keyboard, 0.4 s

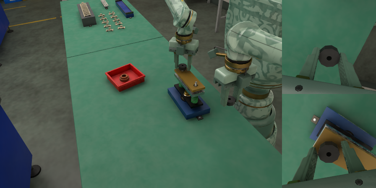R 137 529 836, 0 100 -1, 89 0 -46, 45. L 240 479 541, 0 100 0, 92 0 38, 35. Base. Camera 687, -5 62 78, 100 8 0

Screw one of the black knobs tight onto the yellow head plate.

R> e2 x45 L> q5 x35
